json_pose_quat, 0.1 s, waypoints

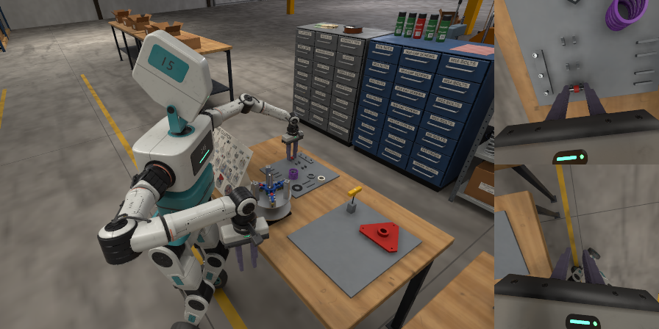R 399 -328 1028, 0 0 -100, -86 -50 0, 30. L 417 647 813, 0 1 -100, -67 -74 -1, 37. Base. Camera 579 -878 1789, -24 80 -56, 97 25 -5
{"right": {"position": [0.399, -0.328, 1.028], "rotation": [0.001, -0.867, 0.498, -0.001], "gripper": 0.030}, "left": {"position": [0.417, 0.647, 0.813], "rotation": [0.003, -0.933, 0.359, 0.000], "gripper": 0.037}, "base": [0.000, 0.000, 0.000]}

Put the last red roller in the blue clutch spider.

{"right": {"rotation": [0.007, -0.866, 0.500, -0.005]}, "left": {"position": [0.417, 0.640, 0.830], "rotation": [0.002, -0.933, 0.360, 0.003], "gripper": 0.026}}
